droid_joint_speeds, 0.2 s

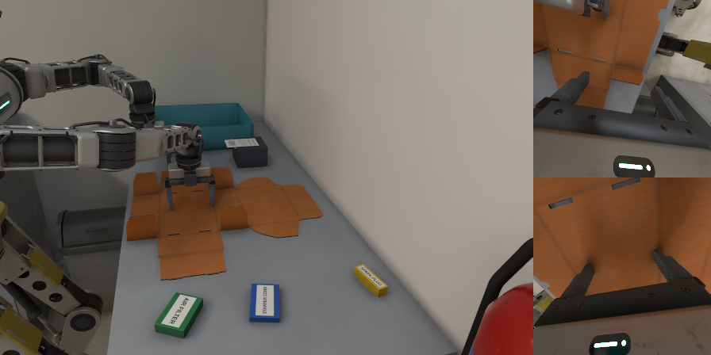R joints 80 -13 -101 47 89 -77 -28, 482 96 15, 0 0 -100, 100 -1 0, 104. L joints 85 55 -91 121 86 -87 -24, 369 199 106, 1 0 -100, -100 1 -1, 108. Torso joints 387. Base. Camera 439 -877 562, 24 87 -43, 97 -25 3

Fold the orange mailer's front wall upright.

[0.00, 0.00, 0.00, 0.00, 0.00, 0.00, 0.00, 0.05, -0.06, 0.00, -0.03, -0.01, -0.07, 0.05, 0.00, 0.02, 0.000, 0.000, 0.000, 0.00]
